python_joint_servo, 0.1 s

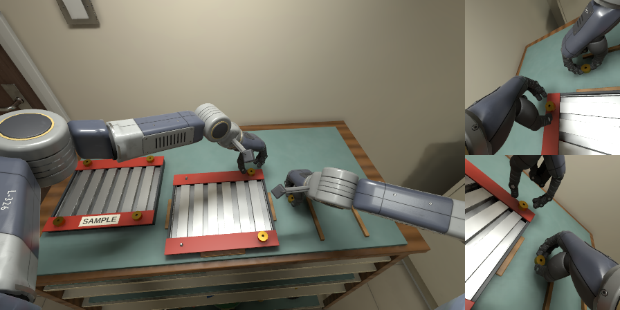R joints 63 77 -109 114 35 -61 68, 464 -211 890, 0 0 -100, 100 0 0, 16, tips 15 31 124, 24 62 125, 6 63 125, -10 41 57, -21 40 52. L joints 7 90 -105 67 96 -40 -1, 557 -98 936, 0 0 -100, -51 86 0, 38, tips 15 -21 124, 24 -73 126, 6 -73 125, -10 -40 66, -21 -39 59. Torso joints 591. Base. Camera 114 -8 1453, 69 -5 -72, -8 -100 0
right.servo_j([1.097, 1.343, -1.906, 1.997, 0.607, -1.058, 1.193])
right.gripper.move(0.016)
right.move_thumb(0.015, 0.031, 0.124)
right.move_index(0.024, 0.062, 0.125)
right.move_middle(0.006, 0.063, 0.125)
right.move_ring(-0.010, 0.041, 0.057)
right.move_little(-0.021, 0.040, 0.052)
left.servo_j([0.129, 1.568, -1.824, 1.167, 1.676, -0.690, -0.016])
left.gripper.move(0.038)
left.move_thumb(0.015, -0.021, 0.124)
left.move_index(0.024, -0.073, 0.126)
left.move_middle(0.006, -0.073, 0.125)
left.move_ring(-0.010, -0.040, 0.066)
left.move_little(-0.021, -0.039, 0.059)
torso.move(0.591)
base.move(0.000, 0.000, 0.000)

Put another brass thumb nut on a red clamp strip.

right.servo_j([1.090, 1.382, -1.878, 2.021, 0.651, -1.077, 1.197])
right.gripper.move(0.001)
right.move_thumb(0.016, 0.045, 0.120)
right.move_index(0.022, 0.055, 0.123)
right.move_middle(0.006, 0.055, 0.122)
right.move_ring(-0.011, 0.042, 0.056)
left.servo_j([0.163, 1.574, -1.841, 1.176, 1.656, -0.678, 0.035])
left.move_thumb(0.016, -0.021, 0.124)
torso.move(0.594)
